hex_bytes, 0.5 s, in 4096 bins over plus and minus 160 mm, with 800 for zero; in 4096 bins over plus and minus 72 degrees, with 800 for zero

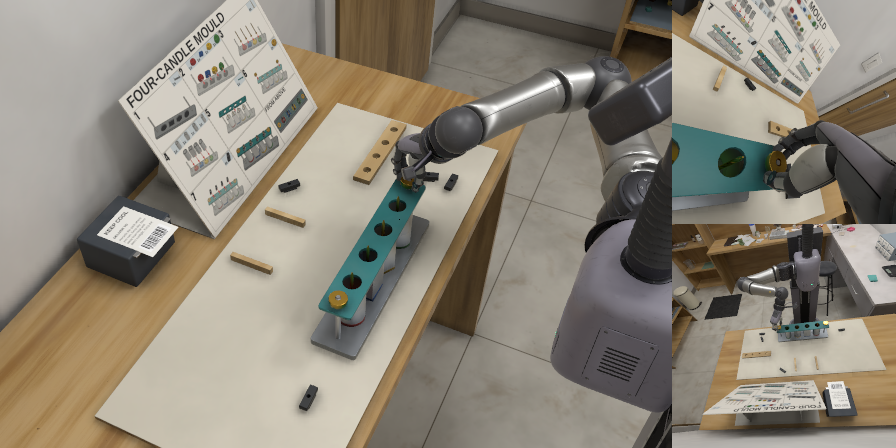R 126 937 1004, 0 100 0, -48 0 88, 23, tips 11 21 105, 20 56 106, 5 57 105, -8 36 47. Base. Camera 1063, 0 72 69, 100 0 0

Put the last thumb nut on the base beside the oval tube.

7FA7F97FB80D8011D69207F679980980886F80A80286F80A8007EC839800800800
